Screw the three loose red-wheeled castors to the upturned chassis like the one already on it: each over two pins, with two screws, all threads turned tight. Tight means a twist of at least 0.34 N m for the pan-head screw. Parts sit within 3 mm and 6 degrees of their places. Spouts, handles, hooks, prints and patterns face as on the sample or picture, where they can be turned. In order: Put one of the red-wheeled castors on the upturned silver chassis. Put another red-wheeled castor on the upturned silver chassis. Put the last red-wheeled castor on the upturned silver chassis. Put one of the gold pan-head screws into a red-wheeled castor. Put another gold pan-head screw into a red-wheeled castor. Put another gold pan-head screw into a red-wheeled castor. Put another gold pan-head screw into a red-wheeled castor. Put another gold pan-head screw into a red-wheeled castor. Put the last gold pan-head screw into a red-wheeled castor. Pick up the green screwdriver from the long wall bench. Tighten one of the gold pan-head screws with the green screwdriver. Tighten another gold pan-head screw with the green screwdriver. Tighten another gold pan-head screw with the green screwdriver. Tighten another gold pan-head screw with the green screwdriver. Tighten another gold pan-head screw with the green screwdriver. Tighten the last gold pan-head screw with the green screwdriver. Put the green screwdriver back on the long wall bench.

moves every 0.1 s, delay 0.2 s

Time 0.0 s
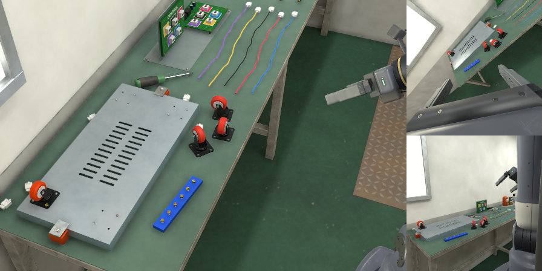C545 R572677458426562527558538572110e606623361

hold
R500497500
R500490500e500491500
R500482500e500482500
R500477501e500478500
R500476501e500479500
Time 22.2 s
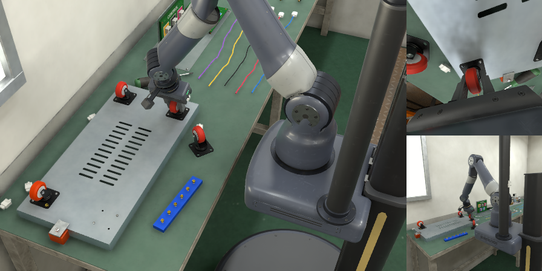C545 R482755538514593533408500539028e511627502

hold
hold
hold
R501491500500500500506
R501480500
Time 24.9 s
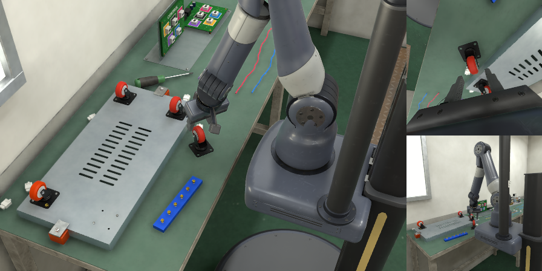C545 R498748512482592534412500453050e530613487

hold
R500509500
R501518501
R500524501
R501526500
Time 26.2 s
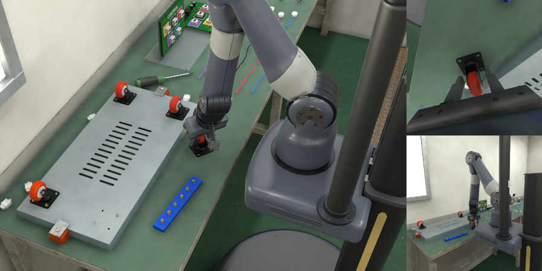C545 R498762512482592534412501453050e511624491

R500500500500500500460
R500500500500500500465
hold
hold
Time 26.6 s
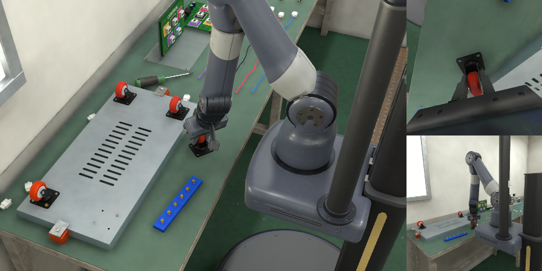C545 R498762512482592534412501453028e511624491

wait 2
R501490501
R499480500500499499500
R494480492499493498500
R487485483498486496500
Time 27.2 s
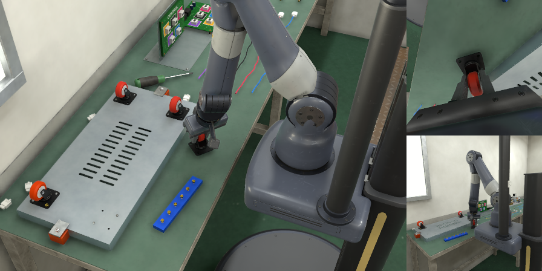C545 R498760512483592534412501452028e513623491

R483489479498482494500
R480492475497479493500
R479495473496477494500
R478496471496475494500
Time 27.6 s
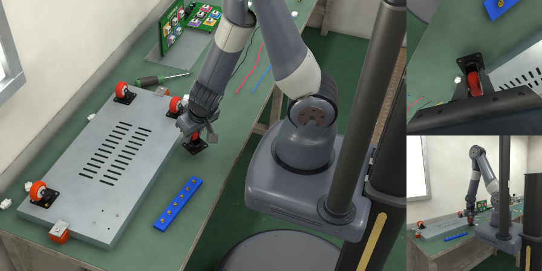C545 R492754504483594528424505435028e521617486

R476496469496472494500
R474496466495470495500
R472496464495468496500
R471495463495466497500
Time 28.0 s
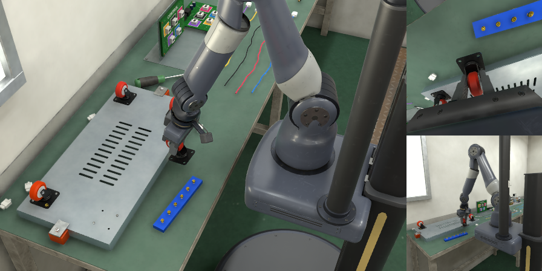C545 R481752491483597515456506411028e522616481

R471495463495466498500
R471495463495466499500
R471495463495467501500
R471494463495466502500
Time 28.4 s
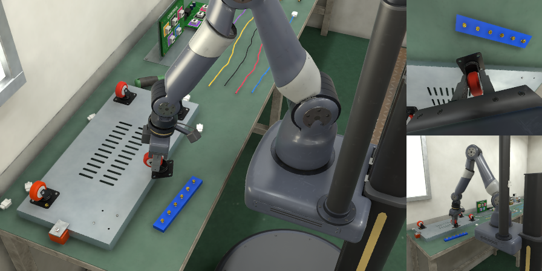C545 R467750473483599498510500401028e517619476

R472494464495467503500
R471494463495467505500
R471494464495467506500
R471494465495467507500
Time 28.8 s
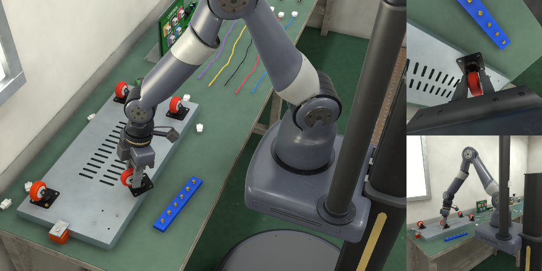C545 R455748458484597484552495415028e513621473

R472494466494468508500
R476497469495472508500
R484503480497482506500
R492507490498491504500
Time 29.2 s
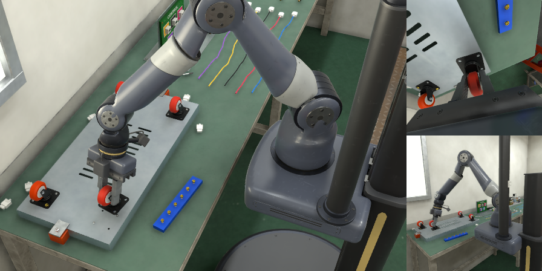C545 R442746442485594469586497450028e507627470

R498505498499496502500
hold
hold
hold
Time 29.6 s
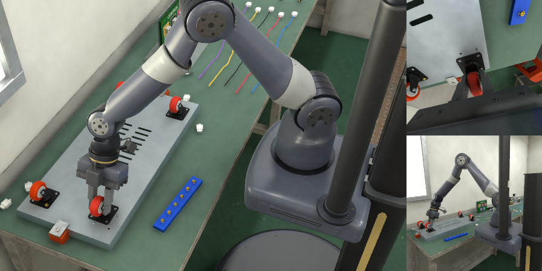C545 R439748438485592464592500462028e502631468

hold
hold
R502498501
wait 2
R502506500
R502513500
R502512501
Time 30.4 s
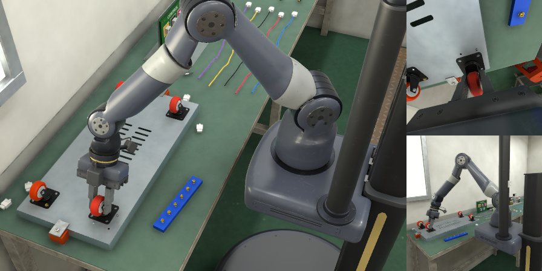C545 R439748438485592465592500461028e502631468

R502509501
R501506501
R501505501
R501503501
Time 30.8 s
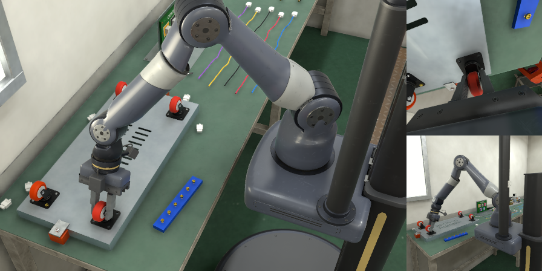C545 R439754438485592465592500461028e499634467

hold
hold
R501500501500500500516
hold
hold
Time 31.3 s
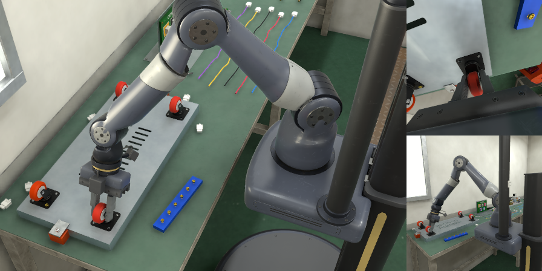C545 R439755438485592464592500461028e499635467

R501499500
hold
hold
hold
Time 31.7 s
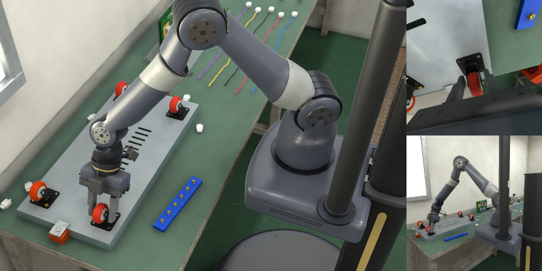C545 R439755438485592465592500461044e498635467

hold
R501491501
R501483501
R502475501
R501472501
R501476500
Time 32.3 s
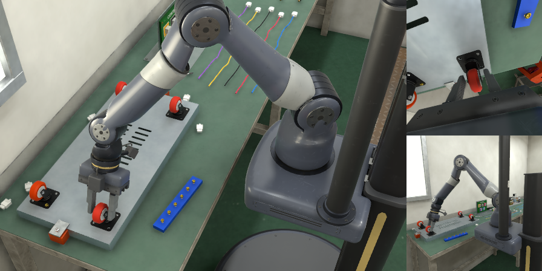C545 R439750438485592465592500461044e502631468

R501483500
R501492500
R501497501
hold
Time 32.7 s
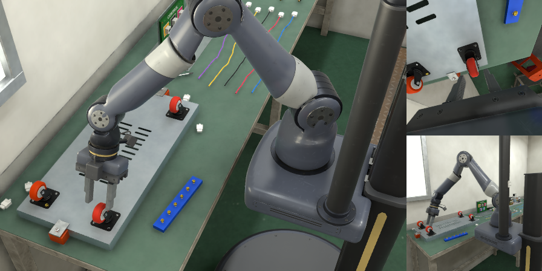C545 R439742438485592465592500461044e506628468

hold
R501489501500500500474
R502480501500501499500
R508477501501509496500
R515483502501518492500
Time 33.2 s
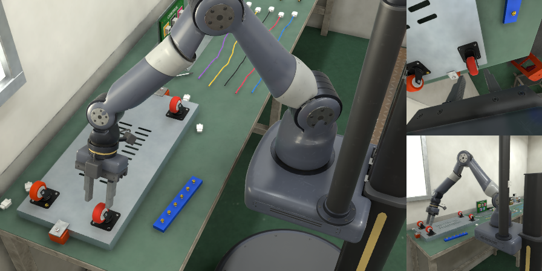C545 R439738438485592465592500461044e508626469

R520496503502526489500
R522509504502530488500
R523515503503532488500
R524516504503532489500
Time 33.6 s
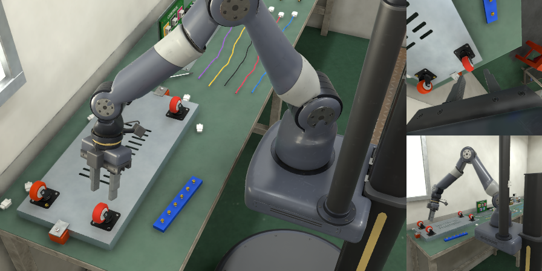C545 R444734439487594470580492440041e513622468

R524516504503532490500
R523515504504533490500
R523516504504534491500
R523516503504533492500
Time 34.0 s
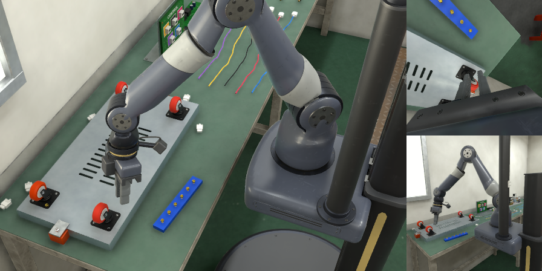C545 R456742440492598481534485407018e514622465

R524516504505533493500
R523515504506533494500
R524515504506534495500
R523516504505533496500
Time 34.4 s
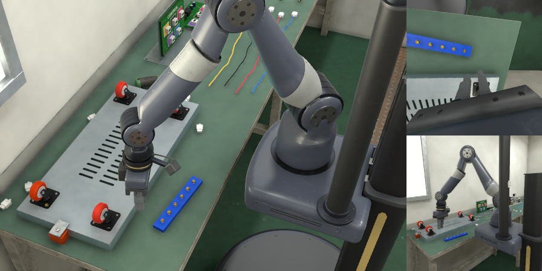C545 R465749442496600491484491402018e514623461

R516516503504524497500
R510516502503514498500
R505509501501506499500
hold
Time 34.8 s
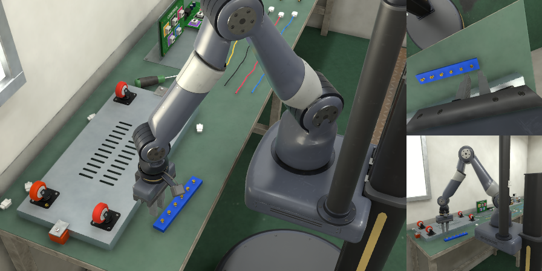C545 R473756443500600500446500416018e512625458

hold
hold
R501507501
R501515501
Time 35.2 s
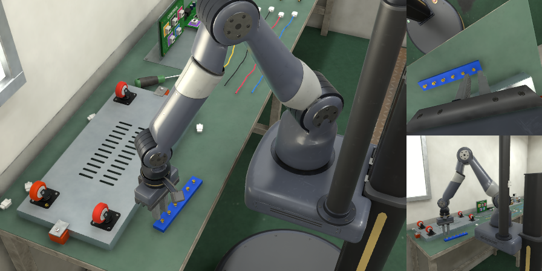C545 R474758443501600500443500418018e511625458

R501517501
R501513500
R501507500
hold
